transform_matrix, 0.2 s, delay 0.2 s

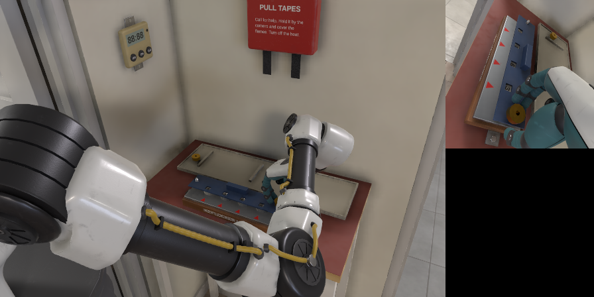R 458 -409 932, 1 -1 -100, 54 84 -1, 36, tips 15 21 125, 24 72 125, 6 72 125, -10 40 66, -21 39 60. Base. Camera -214 -405 1525, 82 16 -54, 15 -99 -6
matrix: -0.839 0.544 0.005 0.458 0.543 0.839 -0.011 -0.409 -0.011 -0.007 -1.000 0.932; gripper: 0.036; thumb: 0.015 0.021 0.125; index: 0.024 0.072 0.125; middle: 0.006 0.072 0.125; ring: -0.010 0.040 0.066; little: -0.021 0.039 0.060
base: 0.000 0.000 0.000

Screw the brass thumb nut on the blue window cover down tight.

matrix: -0.992 0.124 -0.004 0.460 0.124 0.992 0.001 -0.406 0.004 0.000 -1.000 0.932; index: 0.024 0.072 0.126; middle: 0.006 0.073 0.125; little: -0.021 0.039 0.059
base: 0.000 0.000 0.001
